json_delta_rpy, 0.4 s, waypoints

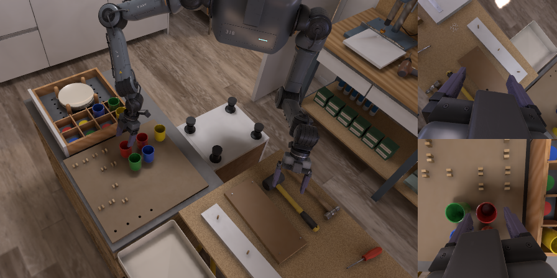R 373 -443 132, 29 -17 -94, -51 -86 0, 72. L 559 280 356, 50 0 -87, 0 -100 0, 94. Camera 1307 22 1443, -63 -5 -78, -22 97 11

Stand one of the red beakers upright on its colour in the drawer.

{"right": {"position": {"x": 4.1, "y": 3.4, "z": -7.8}, "rotation": {"roll": 0.0, "pitch": 0.0, "yaw": 1.0}}, "left": {"position": {"x": -0.4, "y": -0.2, "z": -0.4}}}
